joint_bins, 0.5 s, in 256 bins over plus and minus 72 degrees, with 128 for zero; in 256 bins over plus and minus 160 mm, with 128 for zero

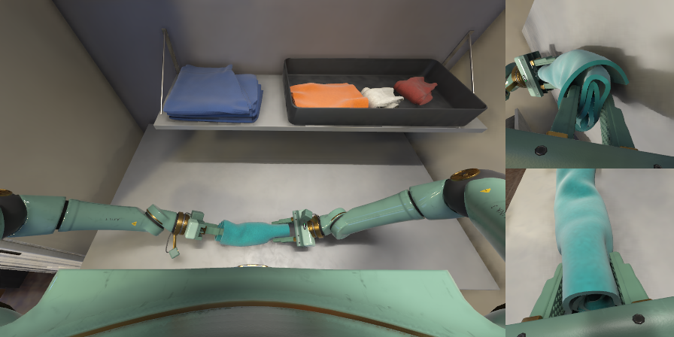R joints 61 37 -133 89 35 29 169, 276 -81 24, 1 87 -49, 100 3 7, 45. L joints 53 47 -117 94 -3 25 84, 274 104 46, -1 -87 -49, 52 42 -75, 23. Torso joints 450. Base. Head 0 56. Camera 104 0 675, 56 0 -83, 0 -100 0

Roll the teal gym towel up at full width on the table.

128 128 128 128 128 128 128 104 130 134 126 128 125 135 126 53 128 128 128 128 128 128
